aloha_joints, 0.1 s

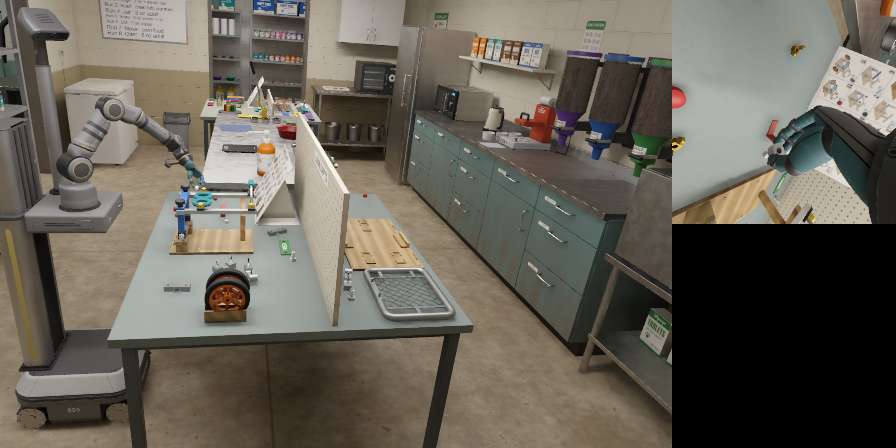R joints -42 30 -5 99 -52 49 16, 491 165 117, 13 -80 -59, 77 46 -45, 12, tips 12 24 104, 18 49 105, 3 49 106. Torso joints 582. Base. Camera 714 -1930 831, 18 91 -38, 98 -16 8
[-0.739, 0.524, -0.096, 1.727, -0.915, 0.847, 0.272, 0.15, 0.012, 0.024, 0.104, 0.018, 0.049, 0.105, 0.003, 0.049, 0.106, 0.582, 0.000, 0.000, 0.000]

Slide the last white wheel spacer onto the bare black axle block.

[-0.823, 0.582, -0.219, 1.840, -1.150, 1.004, 0.460, 0.00, 0.012, 0.032, 0.102, 0.018, 0.044, 0.103, 0.003, 0.047, 0.105, 0.582, 0.000, 0.000, 0.000]
